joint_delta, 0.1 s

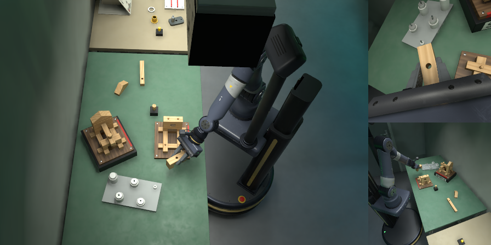R joints -85 25 111 -88 9 -79, 139 487 123, 21 67 -71, 93 -36 -5, 29. Torso joints 505. Base. Camera -203 1100 1620, 24 -45 -86, -81 -58 8

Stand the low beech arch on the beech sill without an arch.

R494490517528567540487 B500500500
